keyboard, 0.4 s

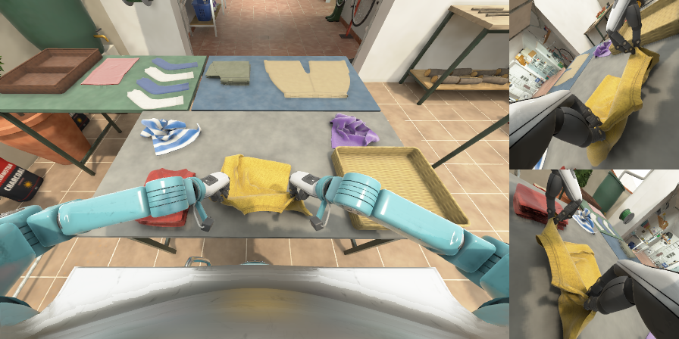R 130 496 234, -2 100 3, -52 -4 85, 0, tips 14 40 125, 22 50 125, 5 52 126. L -102 496 232, 1 100 3, -50 4 -86, 0, tips 16 -38 125, 22 -50 126, 4 -45 124. Base. Head 0 56. Camera 1432, 0 83 56, 100 0 0

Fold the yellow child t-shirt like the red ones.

R> r58 w39 i5 e3 j2 L> r59 w38 i5 q3 l2
